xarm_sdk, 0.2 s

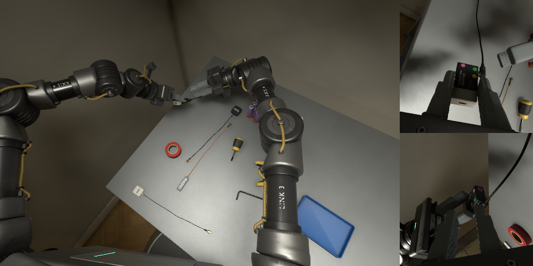R 683 -26 117, -18 90 -39, -19 -42 -89, 22. L 656 40 102, 30 -56 -78, -32 -82 47, 29. Base. Camera 206 -153 793, 41 12 -90, 12 -99 -7
right.set_servo_cartesian([683.3, -26.4, 117.2, -113.9, 14.3, 5.3])
right.set_gripper_position(171)
left.set_servo_cartesian([656.3, 40.5, 102.3, 149.0, -25.2, -7.0])
left.set_gripper_position(225)
base.move(0.0, 0.0, 0.0)

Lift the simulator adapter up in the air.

right.set_servo_cartesian([683.2, -26.3, 117.2, -113.9, 14.3, 5.3])
left.set_servo_cartesian([655.2, 41.2, 100.1, 149.8, -25.9, -7.4])
left.set_gripper_position(2)
base.move(0.2, 0.0, 0.0)
